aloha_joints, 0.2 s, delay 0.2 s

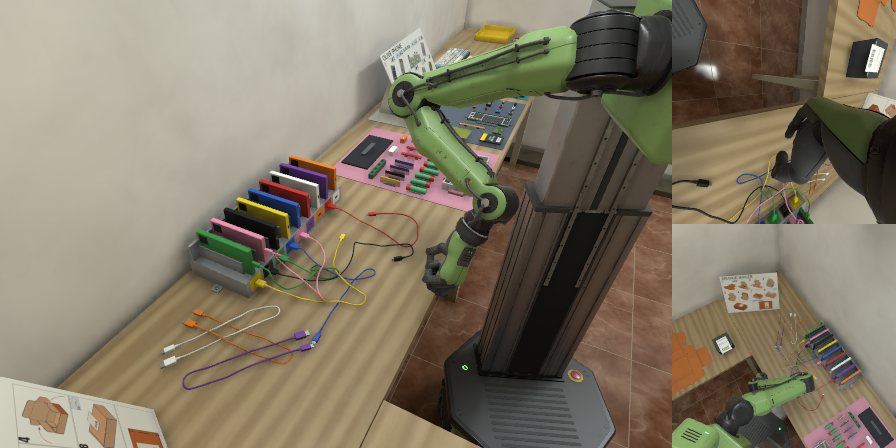R joints -55 53 137 -85 19, 132 -400 114, -43 -64 -64, 82 3 -57, 13, tips 17 27 107, 17 67 108, 6 43 74, -10 40 66. Torso joints 816. Base. Camera 811 -511 789, -77 -9 -63, -10 99 -2
[-0.962, 0.927, 2.395, -1.481, 0.324, 0.14, 0.017, 0.027, 0.107, 0.017, 0.067, 0.108, 0.006, 0.043, 0.074, -0.010, 0.040, 0.066, 0.816, 0.000, 0.000, 0.000]

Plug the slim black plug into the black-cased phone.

[-0.981, 0.847, 2.369, -1.483, -0.178, 0.14, 0.017, 0.027, 0.107, 0.017, 0.067, 0.108, 0.006, 0.044, 0.074, -0.010, 0.040, 0.066, 0.816, 0.000, 0.000, 0.000]
